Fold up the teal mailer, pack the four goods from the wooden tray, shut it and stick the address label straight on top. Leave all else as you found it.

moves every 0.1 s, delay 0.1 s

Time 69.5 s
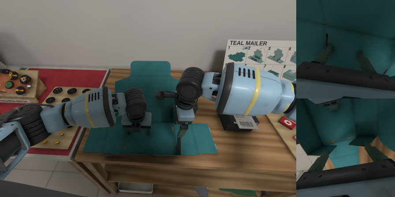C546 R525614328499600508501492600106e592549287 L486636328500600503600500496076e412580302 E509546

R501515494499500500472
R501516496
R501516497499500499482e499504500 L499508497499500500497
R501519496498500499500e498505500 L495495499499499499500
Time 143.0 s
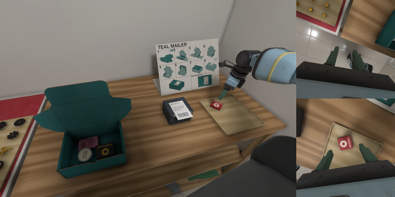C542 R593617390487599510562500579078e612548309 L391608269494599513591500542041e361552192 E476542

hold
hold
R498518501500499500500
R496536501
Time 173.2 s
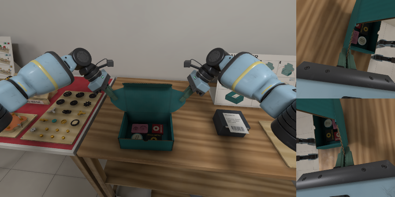C540 R531598366447585496501505600002e577552293 L461599368553585495500495400002e400555300 E506540

R499499497500508500500 L501500497501492501500
R497499494500515500500 L502500494501485501500
R496498491500519500500 L503499492501482501500
R495497490500523499500 L504499491501479501500e477495488
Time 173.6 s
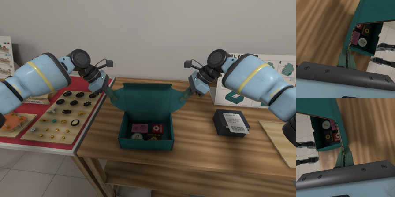C540 R531598365448585503513505599002e585553290 L461599367552585502511495401002e395555298 E506540

R494497489501528499500 L505499490501474501500e476492487
R492497488501531500500e528490487 L506499489502470501500e479492488
R490497488501532500500 L508499488502470501500e486492491
R489497490502532500500 L509499489502471500500e493492495
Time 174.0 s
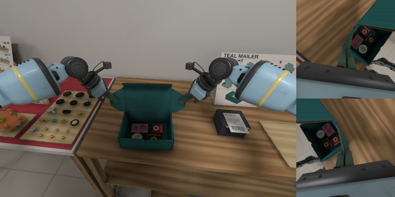C540 R529597360454586524550503586002e600551284 L462599363547586522547497412002e385552292 E506540

R489499491502530500500e502499499 L510501490503472500500
R489500492502530501500e497506502 L511502491503472500500
R488501492503531501500 L512503490504471499500
R487499493505531502500 L512501491506471498500
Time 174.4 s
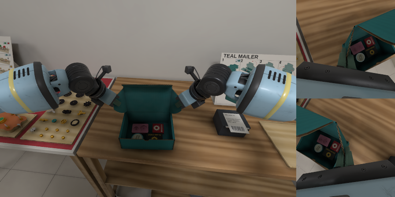C540 R526597356472585545584499554002e602549283 L465599359532585542581499441002e384550291 E506540

R486502493507531503500 L512503491508471497500
R486504493508531504500 L513505492509471497500
R486503493508531504500 L513505492509471497500e528510515
R488504492510526503500 L511507492511475497500e526511512
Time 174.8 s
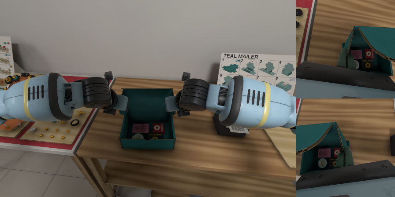C540 R521598353496578562600498509002e595552287 L469600355511579560598500482002e390553296 E506540

R492508491515513502500 L506510490516487498500e513515504
R496511490518503500500 L502514488520497499500e501520497
R497512489519499499500 L500515488521500500500e499522495
R497512490519499498500 L500516490521501500500e501523495
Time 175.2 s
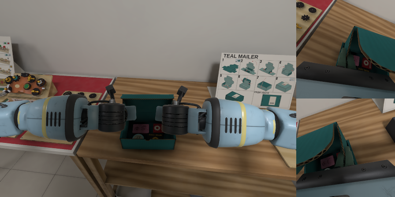C540 R519602349510563577599503484002e588558289 L471603351498564577600496505002e396559298 E506540

R497514491519499498500 L500517491520501500500e503524495
R498515492519498498500 L501518492520501501500e505525495
R498515493519498497500 L501518493520501501500e507524495
R497512494516498497500 L500516494516501501500e507520496
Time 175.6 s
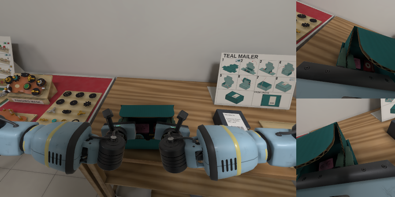C540 R518608345510537592599507486002e587566287 L471609347499537593600493503002e397569295 E506540

R497507496508498498500 L501510496508501501500
hold
hold
hold
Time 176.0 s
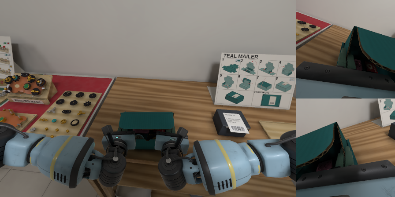C540 R519611343510522597599507488002e585571286 L471612346500522597600493502002e398574294 E506540

L501503499500501501524
hold
L501503500
hold
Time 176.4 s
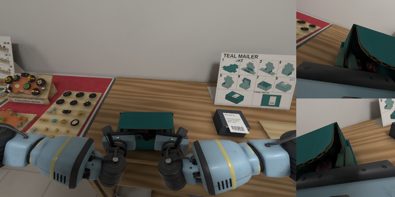C540 R518611343509523597599507489002e585571286 L471613345501522597600493501018e398575294 E506540

L500500499
L500495483
L499490464e499503498
L496489462e497502497
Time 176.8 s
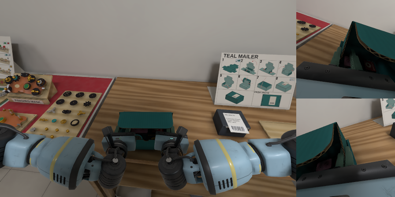C540 R518611343508524597599507490002e586571286 L471612343501522597600494501026e398575294 E506540

L490491473e492500496
L472494487e474492489
L453495497499500501503e455482479
L451491506495502505500e449469475
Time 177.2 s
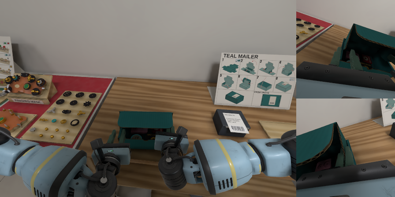C540 R518611343508524597599507490002e585571286 L466609330501523597600494501026e392574291 E506540

L461487512489505509504e454461475
L476484515483508513500e466456481
L487484516479511516505e477456487
L494483515477512518500e489458495
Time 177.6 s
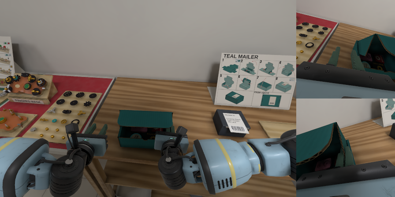C540 R518611344509523597599506489002e586571287 L449604335504537593600506494033e374559281 E506540

L497482513477511518500e498460501
L500481511477512518505
L504479508478516518500
L507479505478519517506
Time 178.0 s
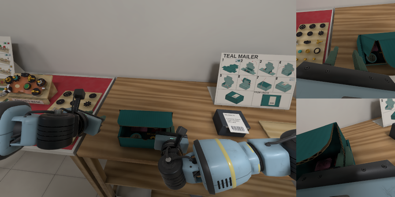C540 R518611344509523597599506489002e585571287 L447596341505566575592525471043e372542281 E506540

L511477502480523516500
R500500500 L515477498481525516507
L518479496481526516500
L523481495482526515506
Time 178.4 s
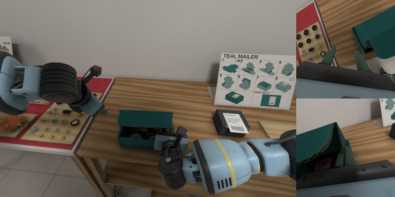C540 R518611344509523597599506489002e585571287 L452586342506587549570532436056e377529285 E506540

L530485494483525513500
L539490493485524511507e546486524
L552499493487521507500e553491526
L561506493489518504505e557498525
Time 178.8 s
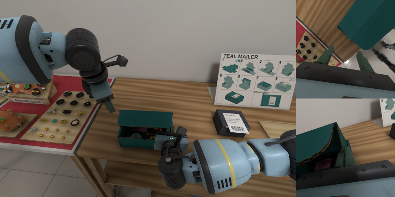C540 R518611343509523597599506489002e585571287 L465579339503597524534522409069e393522294 E506540

L565510493490517503500e562505523
L565512493490517503506e564510519
L564512494491517503500e567513514
L554511494492514502500e558513508
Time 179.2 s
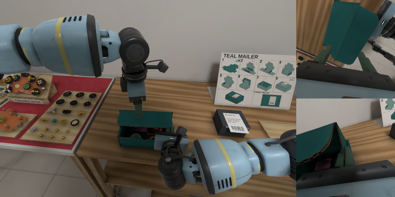C540 R518611343509523597599506489002e585571287 L492582336501600507508507401080e419523303 E506540

L530505496496507501500e531506502
hold
hold
hold
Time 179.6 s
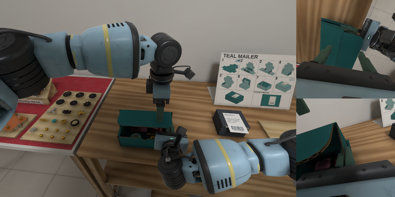C540 R518611344509523597599506489002e585571287 L506585335499600500495500400080e435526306 E506540

hold
hold
L500500501
hold
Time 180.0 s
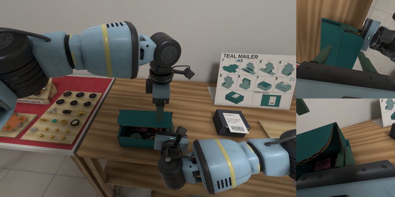C540 R518611344509523597599506489002e585571287 L506585335500600500495500400080e434526306 E506540

hold
hold
L499506501500501500500
L498511502500502500500
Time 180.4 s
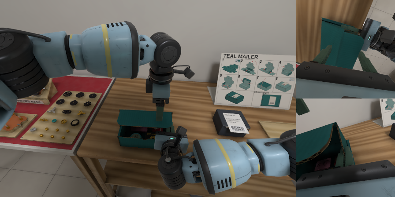C540 R518611344509523597599506489002e585571287 L506585335500600500495500400080e435526306 E506540

L497514503500502500500
R500500500501500500524 L497512503
L498508501500501500500
L499503500
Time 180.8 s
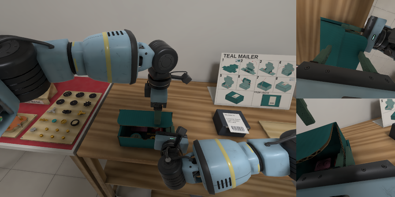C540 R518611344509523597599506489011e585571287 L505591336500600500493500400080e434529306 E506540

hold
R499499497
R498494480e500499500
R496489463500500501503
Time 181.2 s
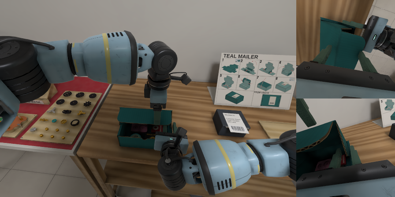C540 R517610340509522597599506489026e585571287 L505591336500600500492500400080e434530306 E506540

R499489463e501502499
R505493473500500500521e504500499
R517496485e515497496
R528498493500501500530e526494491
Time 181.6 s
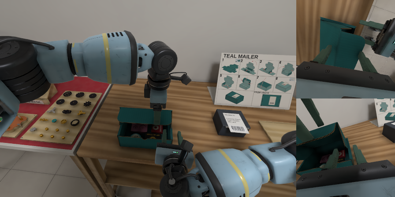C540 R519607328508523597599506490049e586571286 L505591336500600500492500400080e434529306 E506540

R536500497e532491487
R536501500499500501524e535488485
R530507508492497505500
R521512518484495510513
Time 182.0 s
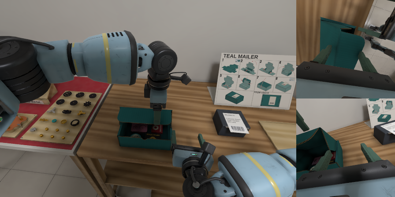C540 R533607328508525597599507490088e599568281 L505591336500600500492500400080e434529306 E506540

R513516527477494514500
R506518529475494516500e522478488
R502510519484496512500e511484494
R500503507494498505500
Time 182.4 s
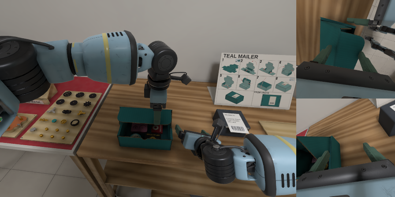C540 R538614339493553584597524492100e612559274 L505591336500600500492500400080e433529306 E506540

hold
hold
R493507499
R487514498500501500500
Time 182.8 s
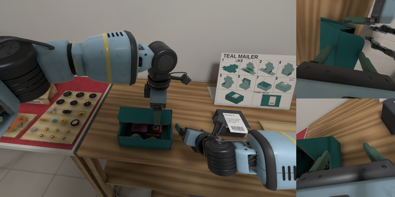C540 R538614339491555583596526493100e613558274 L505591336500600500492500400080e434530306 E506540

R489519498
R495519500 L500501501
R498513499 L500506504
L499512507500501500500
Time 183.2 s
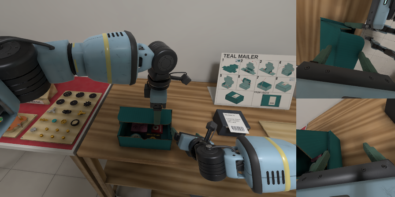C540 R534621339492554584596527492100e609563276 L505591336500600500492500400080e434530307 E506540

L499516505
R499506498 L499517501
L499517498e499505501
Re498497503 L499517498502500500500e498503501
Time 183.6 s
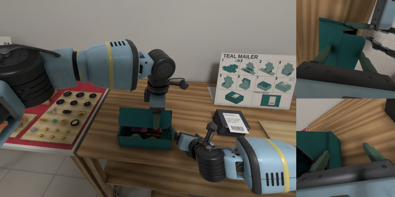C540 R534621339492554584596528492100e609564276 L505598337500600500492500400081e434533307 E506540

L500518502507500499497
L500517505512500499500
L500511503509500499500
hold
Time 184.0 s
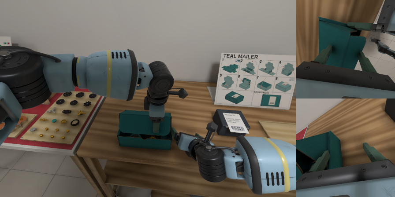C540 R534621339492554584596528492100e609564276 L505604338500599511492511401078e433534307 E506540

L500501502
hold
hold
hold
L500506502511500499492
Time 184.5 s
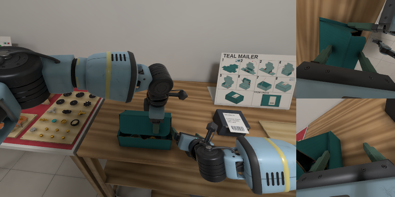C540 R534621339492554584596528492100e609564276 L504605338501599512492512401078e432534307 E506540

L499511502522500498486
L499514499525501498500
L500514500523500498497e502494499
L500514500519500498500
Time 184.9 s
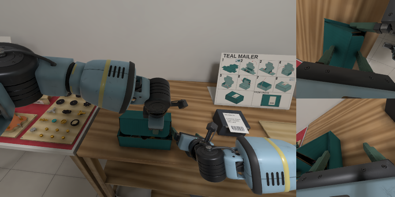C540 R534621339492554584596528492100e609564276 L504608338503593536492536407064e430532307 E506540

L500513498513500499509
L499510495498500500500
L499506493483500501504
L499507492475500502500
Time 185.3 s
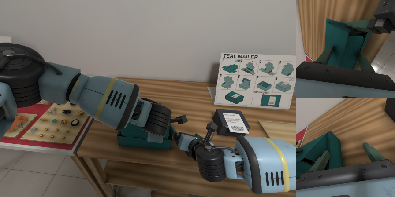C540 R534621339492554584596528492100e609564276 L504613337504586551493551414071e432533307 E506540

L499510491473500502500
L499513492474501502500
L499516494476501502500
L499516496483500501500
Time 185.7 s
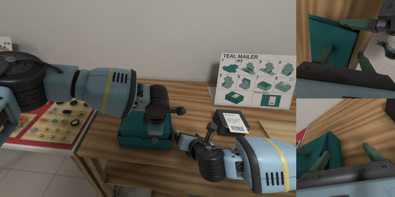C540 R534621339492554584596528492100e609564276 L504617333501599513492513401074e432540308 E506540

L499514498490500501500
L500508499
L500506499498500500503
hold
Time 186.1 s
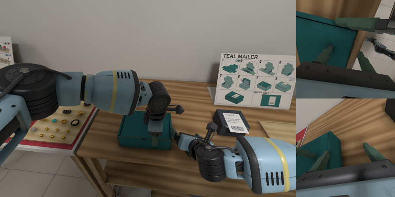C540 R534621340492554584596528492100e609564276 L504620333500600501492501400075e434543308 E506540

hold
hold
hold
R501491498 L499495500e500494500
R503478498498498495488 L496484501498500500491
